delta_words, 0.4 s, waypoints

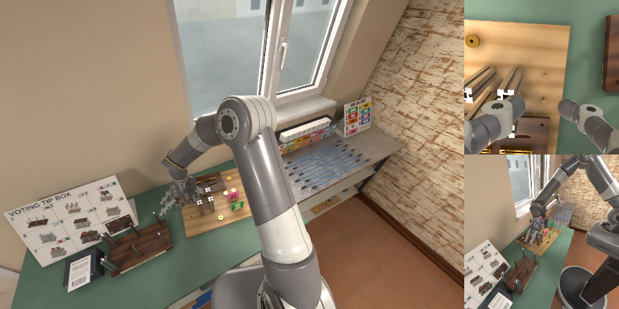R -210 772 466, 0 100 0, -94 0 -34, 34, tips 0 -30 176, 30 125 156, 0 28 178, -30 118 163. Base. Camera 963, 0 70 71, 100 0 0

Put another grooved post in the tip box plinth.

R right 40 down 15 away 32 ccw 1 open 1t500501500i500499501m500500500r500506495 B500500500
